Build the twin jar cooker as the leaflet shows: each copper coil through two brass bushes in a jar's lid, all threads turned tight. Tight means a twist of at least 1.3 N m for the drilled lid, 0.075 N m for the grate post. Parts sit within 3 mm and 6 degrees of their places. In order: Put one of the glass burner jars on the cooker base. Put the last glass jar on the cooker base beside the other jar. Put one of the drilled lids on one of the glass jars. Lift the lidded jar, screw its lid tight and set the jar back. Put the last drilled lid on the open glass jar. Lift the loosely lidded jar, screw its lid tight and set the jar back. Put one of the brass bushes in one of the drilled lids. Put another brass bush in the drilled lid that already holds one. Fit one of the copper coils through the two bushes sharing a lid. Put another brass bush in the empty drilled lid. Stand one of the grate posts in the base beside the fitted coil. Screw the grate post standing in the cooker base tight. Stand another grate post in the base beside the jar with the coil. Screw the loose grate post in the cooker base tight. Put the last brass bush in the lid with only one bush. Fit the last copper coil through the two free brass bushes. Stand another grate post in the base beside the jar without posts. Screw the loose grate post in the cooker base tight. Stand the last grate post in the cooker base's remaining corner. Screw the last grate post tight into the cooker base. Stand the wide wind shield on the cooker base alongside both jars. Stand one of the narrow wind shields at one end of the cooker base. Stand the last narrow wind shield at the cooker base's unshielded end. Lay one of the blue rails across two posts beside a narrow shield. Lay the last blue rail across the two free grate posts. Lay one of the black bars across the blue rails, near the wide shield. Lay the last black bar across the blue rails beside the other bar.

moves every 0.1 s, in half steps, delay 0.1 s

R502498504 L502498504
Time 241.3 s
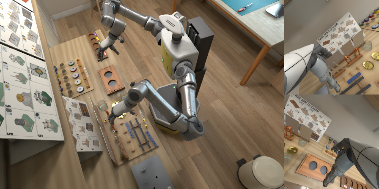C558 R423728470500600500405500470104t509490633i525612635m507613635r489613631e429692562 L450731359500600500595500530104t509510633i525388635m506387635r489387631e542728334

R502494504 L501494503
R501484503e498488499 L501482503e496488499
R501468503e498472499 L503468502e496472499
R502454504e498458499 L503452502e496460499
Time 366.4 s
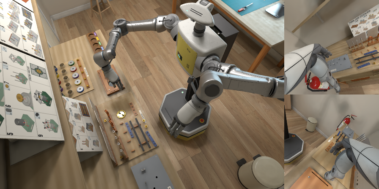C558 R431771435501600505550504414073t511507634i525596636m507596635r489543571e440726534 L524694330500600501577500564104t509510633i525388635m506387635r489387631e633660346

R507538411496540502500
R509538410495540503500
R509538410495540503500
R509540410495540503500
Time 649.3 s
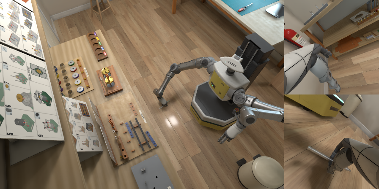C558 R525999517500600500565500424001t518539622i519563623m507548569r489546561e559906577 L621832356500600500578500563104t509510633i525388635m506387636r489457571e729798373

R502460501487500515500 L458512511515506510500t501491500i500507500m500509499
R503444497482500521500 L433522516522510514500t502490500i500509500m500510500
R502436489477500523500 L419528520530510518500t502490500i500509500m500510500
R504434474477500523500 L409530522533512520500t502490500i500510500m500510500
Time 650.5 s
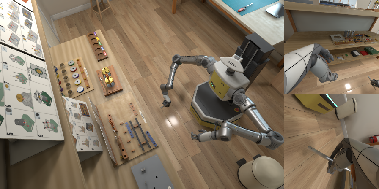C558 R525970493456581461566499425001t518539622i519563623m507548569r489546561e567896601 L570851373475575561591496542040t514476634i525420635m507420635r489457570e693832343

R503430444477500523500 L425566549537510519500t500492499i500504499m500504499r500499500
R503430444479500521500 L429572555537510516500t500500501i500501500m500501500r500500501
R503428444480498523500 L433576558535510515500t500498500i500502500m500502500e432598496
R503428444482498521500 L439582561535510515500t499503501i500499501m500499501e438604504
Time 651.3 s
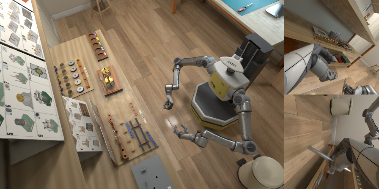C558 R525940470438554443567499426001t518539622i519563623m507548569r489546561e571906596 L543882398477531592597497525039t514477634i525421636m507421635r490457572e667874345

R503426447486498517500 L448584566533508510500
R502426449486498517500 L450582563532508509500
R502424449484500515500 L453576560529508509500
R502424449485500514500 L464560548523506507500
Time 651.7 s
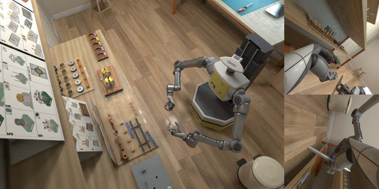C558 R525924459433540437568499427001t518539622i519563623m507548569r489546561e571911589 L533898411482507598598499518039t514477634i525421636m507421635r490457572e654901360

R503424447485500514500 L477540533516504506500
R503422447486498517500 L488518516
R502424449486498517500e490520444
R502424449487500515500
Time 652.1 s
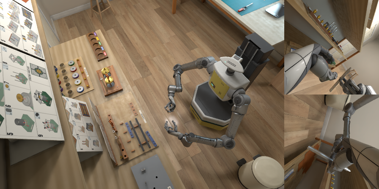C558 R525908448430527433569499428001t518539622i519563623m507548569r489546561e568915578 L529903416484500599599500516039t514477634i525421636m507421635r490457572e650909367

R502426449485500514500
R502426449485500514500
R502430452485500514500
R503442460489500512500
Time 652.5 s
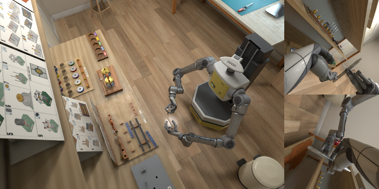C558 R525893437428514432569498428001t518539622i519563623m507548569r489546561e566917566 L529903416484500599599500516039t514477634i525421636m507421635r490457572e650908367

R501458472492500509500
R501478487
R501492496
R502498501
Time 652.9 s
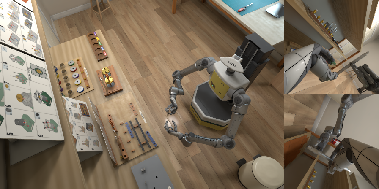C558 R525887433428509431569499428001t518539622i519563623m507548569r489546561e564917561 L529903416484500599599500516039t514477634i525421636m507421635r490457572e650908367

hold
hold
hold
L500498500
L498498499
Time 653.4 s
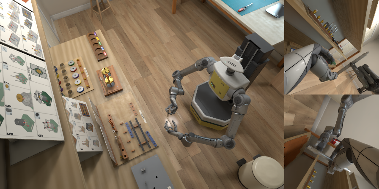C558 R525887433428509431569498428001t518539622i519563623m507548569r489546561e564917561 L529903416484500599599500516039t514477634i525421636m507421635r490457572e650908367

hold
hold
hold
L498500517503500500500t501496500i500505500m500504500
L495502536505500497500t500497500i500503500m500501500
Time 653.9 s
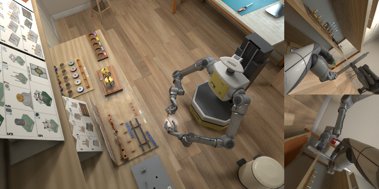C558 R525887433428509431569498428001t518539622i519563623m507548569r489546561e564917561 L529903416484500599599500516039t514477634i525422636m507422635r490457572e650909367

L496502547505500497500t501489498i500507499m500505499r500500498
L496502547505500497500t500498500i500502500m500503500r499500500
L496502541t500495499i500504499m500503499r500500499
L495500536t499503501i500499500m500500501r500500501e489498504
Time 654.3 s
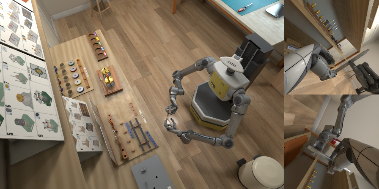C558 R525887433428509431569498428001t518539622i519563623m507548569r489546561e564917561 L528904425484496599599497516027t515470634i525427636m507426635r489457571e648910369

L496496529e490496499
L498498527e492496501
L496498526e490498502
L497496524
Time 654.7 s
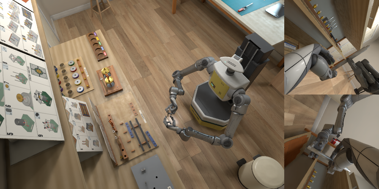C558 R525887433428509431569498428001t518539622i519563623m507548569r489546561e564917561 L527904431484496599599497516029t515472634i525427635m507426636r489457571e646909369

hold
L500498506
hold
hold
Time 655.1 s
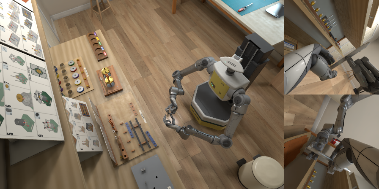C558 R525887433428509431569498428001t518539622i519563623m507548569r489546561e564917561 L526904433484496599599497516029t515472634i525427635m507426636r489457571e646909369

L503498500
hold
hold
L502498501
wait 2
Lt500498500i500502500m500503499
Lt501495500i500505500m500506499
